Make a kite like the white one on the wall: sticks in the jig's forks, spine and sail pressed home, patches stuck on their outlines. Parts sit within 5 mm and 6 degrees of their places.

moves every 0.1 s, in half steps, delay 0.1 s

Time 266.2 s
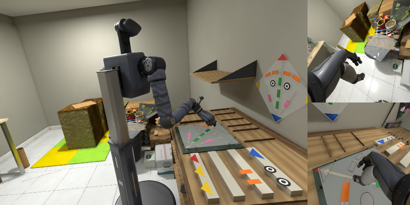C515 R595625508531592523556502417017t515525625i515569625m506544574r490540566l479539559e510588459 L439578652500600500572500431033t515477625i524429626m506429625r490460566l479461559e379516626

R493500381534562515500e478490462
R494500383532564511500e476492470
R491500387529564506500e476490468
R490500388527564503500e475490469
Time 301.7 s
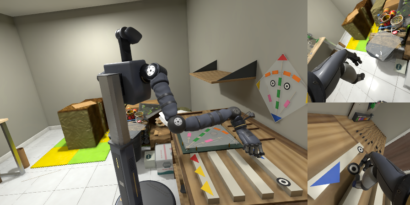C515 R608626416502600495530495405017t517523606i517568607m506544572r490541564l479539558e522581429 L430589651500600500576500435033t515477625i524429626m506429625r490460566l479461559e372527622

R459506603501458502500t500500501i500497500e447506496
R457506604503460501500i500501500e457506498
R457504604503464501500e462504499
R457504604500468500500e473506505
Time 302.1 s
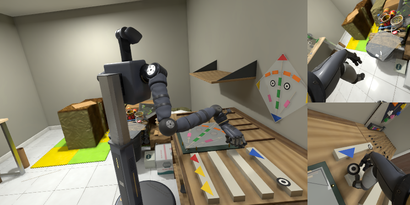C515 R599627438503600496557495418017t517523607i517568607m506544572r490540565l479539558e510583428 L431589651500600500576500435033t515477625i524429626m506429625r490460566l479461559e372527622

R460504605500470500500e481506507
R459506603501472502500m500500502r500500501l500500502e486510511
R459504603501474502500i499501500e493514516
R457504604503478501500e497518523
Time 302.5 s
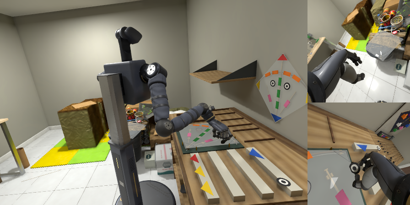C515 R590627460503600496573495432018t517523607i517570607m506544573r490540565l479539559e506584430 L430589651500600500576500435033t515477625i524429626m506429625r490460566l479461559e372527622

R459504603502480499500e501522530
R459504603500484500500e506524538
R459504603501486502500e509528546
R459502603501488502500e508530553
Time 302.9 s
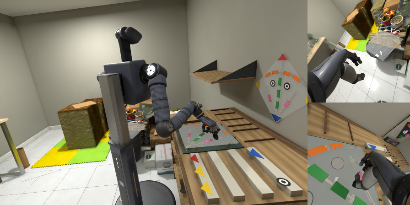C515 R580628486504600497583495444019t517523607i517570607m506544574r490540566l479539560e506590439 L430589651500600500576500435033t515477625i524429626m506429625r490460566l479461559e372527622

R458504602500490500500e508532558
R458506599500492500500e507530563
R462510590501494502500i500499501e503526561
R475524561501496502500
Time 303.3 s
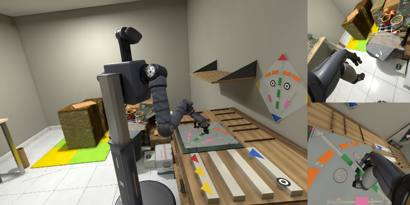C515 R573629504504600497586495449019t517523607i517570608m506544574r490540566l479539560e508595448 L430589651500600500576500435033t515477625i524429626m506429625r490460566l479461559e372527622

R489536529i500499500
R498528508
R498510501502498499500
hold
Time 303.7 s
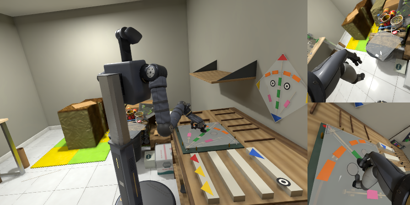C515 R570634510504600497586495450018t517523607i517569608m506544574r490540566l479539560e507598454 L431589651500600500576500435033t515477625i524429626m506429625r490460566l479461559e372527622

hold
hold
R502490499i500501500
R502480499
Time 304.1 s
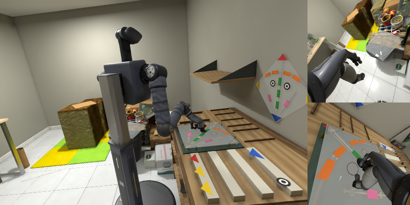C515 R570634510504600498587495450018t517523607i517570608m506544574r490540566l479539560e507597454 L430589651500600500576500435033t515477625i524429626m506429625r490460566l479461559e372527622

R500474500
R500474500
R500476500
R500476500
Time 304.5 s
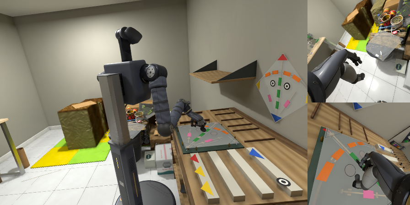C515 R570629510504600498587495450018t517523607i517570608m506544574r490540566l479539560e507597454 L430589651500600500576500435033t515477625i524429626m506429625r490460566l479461559e372527622

R500476500
R500476500e513500502
R500486500
hold
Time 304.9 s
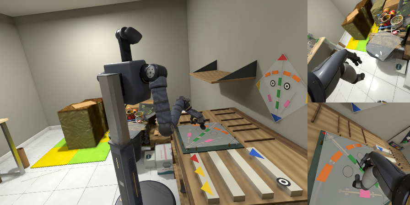C515 R570624510504600498587495450018t517523607i517570608m506544574r490540566l479539560e509598455 L430589651500600500576500435033t515477625i524429626m506429625r490460566l479461559e372527622

hold
hold
Ri500500499
hold
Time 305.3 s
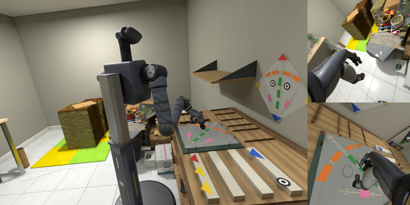C515 R570624510504600498587495450018t517523607i517570608m506544574r490540566l479539560e509598455 L430589651500600500576500435033t515477625i524429626m506429625r490460566l479461559e372527622

R499498503510500506500
R499496505523500515500i500499500
R497496506529500518500
R497496506532498518500
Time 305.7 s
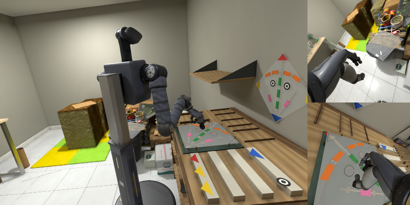C515 R570623512496599511587509451018t517523607i517570607m506544574r490540566l479539560e507598455 L430589651500600500576500435033t515477625i524429626m506429625r490460566l479461559e372527622

R497496506533498517500
R498496508533500517500e483496491
R498498508533500517500i499501501e493492483
R497498506532500518500e502488471
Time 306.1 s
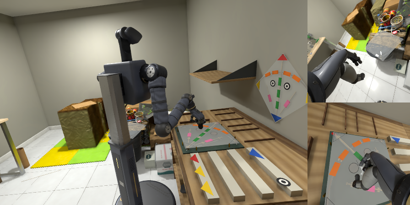C515 R568623515483592535584532456018t517523607i517570607m506544574r490540566l479539560e503597452 L430589651500600500576500435033t515477625i524429626m506429625r490460566l479461559e372527622

R497498506532500518500
R497498506532498518500e489494486
R497500506533498517500
R500498507532500516500
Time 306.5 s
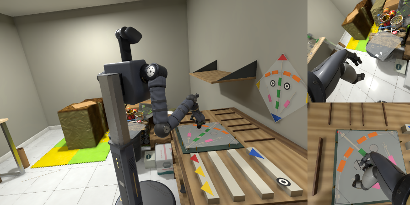C515 R568622517473581552580549465018t517523607i517570608m506544574r490540566l479539560e503595449 L431589651500600500576500435033t515477625i524429626m506429625r490460566l479461559e372527622

R497500506532500518500e491496489
R497500506532498518500e503490473
R500500504523500512500e505490474
hold
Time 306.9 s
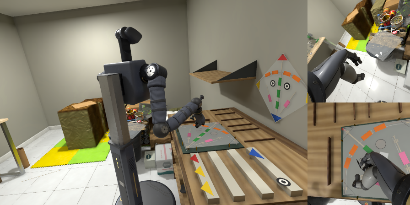C515 R567621519463561570572566480018t517523607i517570608m506544574r490540566l479539560e501594445 L431589651500600500576500435033t515477625i524429626m506429625r490460566l479461559e372527622

hold
Ri500499499
hold
hold
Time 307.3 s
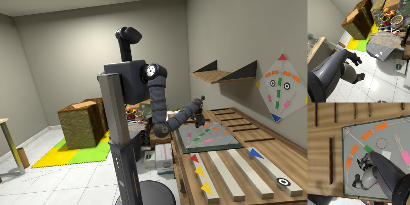C515 R567621519463561570572567480018t517523607i517570608m506544574r490540566l479539560e501594445 L430589651500600500576500435033t515477625i524429626m506429625r490460566l479461559e372527622

hold
hold
hold
hold
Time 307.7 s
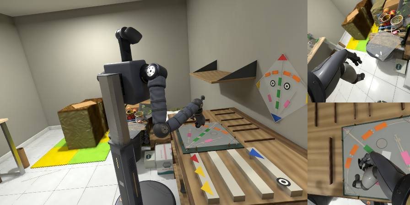C515 R567621519463561570572567480018t517523607i517570607m506544574r490540566l479539560e501594445 L431589651500600500576500435033t515477625i524429626m506429625r490460566l479461559e372527622

hold
Ri500501501
hold
hold
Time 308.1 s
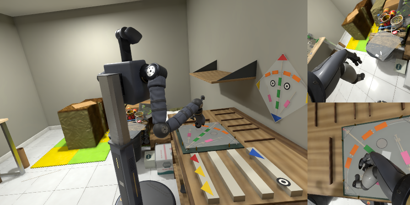C515 R567621519463561570572567480018t517523607i517570608m506544574r490540566l479539560e501594445 L430589651500600500576500435033t515477625i524429626m506429625r490460566l479461559e372527622

hold
hold
hold
R495500503
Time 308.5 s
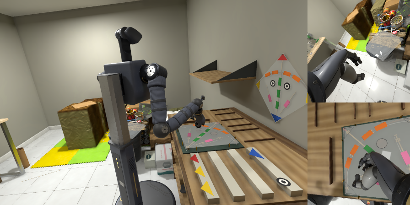C515 R567621519463561570572567480019t517523607i517570608m506544574r490540566l479539560e501594445 L430589651500600500576500435033t515477625i524429626m506429625r490460566l479461559e372527622

R492502507
R488502512
R485502514
R487504513
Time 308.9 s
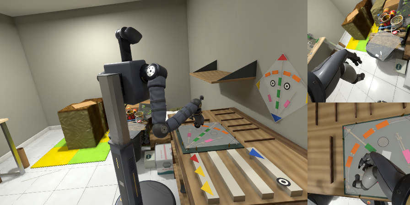C515 R565621521463561570572566480019t517523607i517570608m506544574r490540566l479539560e500594445 L430589651500600500576500435033t515477625i524429626m506429625r490460566l479461559e372527622

R490504511
R494504506
R497506499
R499506494
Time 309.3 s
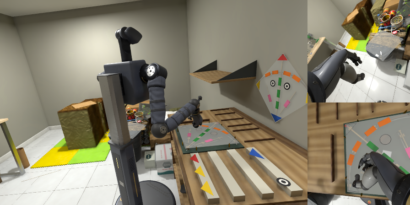C515 R563622523463561570572566480019t517523607i517570608m506544574r490540566l479539560e499594447 L430589651500600500576500435033t515477625i524429626m506429625r490460566l479461559e372527622

R498506489
R499504487
R500502484
R499502479i500500499
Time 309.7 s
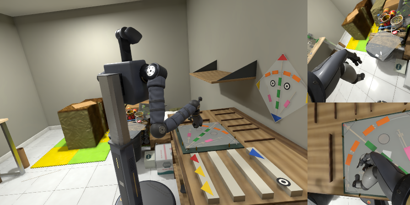C515 R563623520463561570572567480018t517523607i517570608m506544574r490540566l479539560e497593445 L430589651500600500576500435033t515477625i524429626m506429625r490460566l479461559e372527622

R499504479
R498506478
R497508479
R498510480e494488482
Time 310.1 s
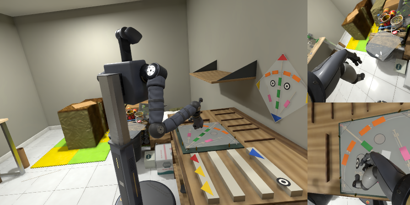C515 R562624516463561570572566480018t517523607i517570607m506544574r490540566l479539560e496592443 L430589651500600500576500435033t515477625i524429626m506429625r490460566l479461559e372527622

R500510484e500486477
R501506490
Ri499500501
hold
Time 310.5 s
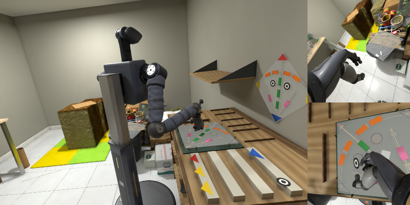C515 R562626513463561570572567480018t517523607i517570607m506544574r490540566l479539560e495590439 L431589651500600500576500435033t515477625i524429626m506429625r490460566l479461559e372527622

hold
hold
R503502501490500494500t500502500i500499500
R507504500477500488500t501505500
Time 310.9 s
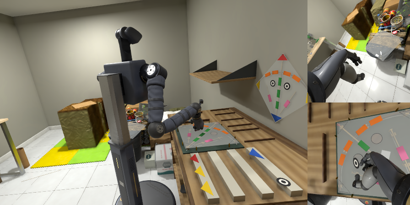C515 R562626513464562570572566479018t517523607i517570608m506544574r490540566l479539560e495590439 L430589651500600500576500435033t515477625i524429626m506429625r490460566l479461559e372527622

R512504500472500484500
R514504501472500484500
R514504501472500484500t500502500
R513506499470500485500
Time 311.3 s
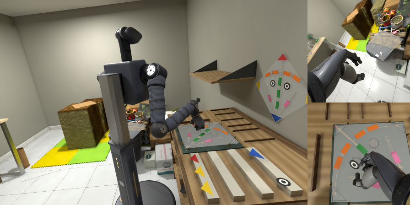C515 R565628513472580554580550466013t518529607i517569608m506544574r490540566l479539560e500592441 L430589651500600500576500435033t515477625i524429626m506429625r490460566l479461559e372527622

R512506500472502484500t499497499i500499499
R510506501472502484500t500499499i501496499m500500498r500500499l500500498
R508506502472500484500m500500497r500500497
R508508502470500485500t500502499m500500497l501500497
